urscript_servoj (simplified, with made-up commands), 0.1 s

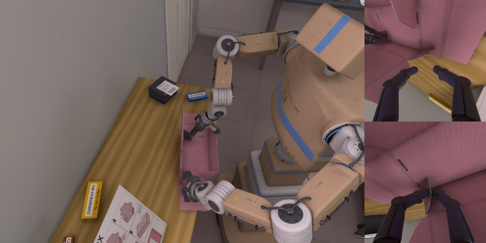R joints 94 -1 -120 89 -66 -24 123, 459 -105 41, 45 -9 -89, 48 87 16, 0, tips 0 1 140, 0 12 147. L joints 91 41 -113 88 -28 10 52, 507 177 89, 29 -57 -77, 7 82 -57, 32, tips 0 25 146, 0 -23 146. Torso joints 505. Base. Camera 546 668 1067, -4 -64 -77, -100 5 1
right: servoj([1.6403, -0.0234, -2.1002, 1.5597, -1.1459, -0.4174, 2.1431])
right: rq_move(255)
right: set_thumb([0.000, 0.001, 0.140])
right: set_index([0.000, 0.012, 0.147])
left: servoj([1.5796, 0.7195, -1.9673, 1.5317, -0.4968, 0.1810, 0.9045])
left: rq_move(191)
left: set_thumb([0.000, 0.025, 0.146])
left: set_index([0.000, -0.023, 0.146])
set_torso([0.505])
set_base([0.000, 0.000, 0.0000])

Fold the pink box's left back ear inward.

right: servoj([1.6181, -0.0277, -2.1085, 1.5220, -1.1261, -0.3906, 2.1121])
right: set_thumb([0.000, 0.021, 0.127])
right: set_index([0.000, -0.034, 0.112])
left: servoj([1.5777, 0.7152, -1.9673, 1.5234, -0.4960, 0.1842, 0.9028])
left: set_index([0.000, -0.024, 0.146])
set_base([0.000, 0.000, -0.0003])
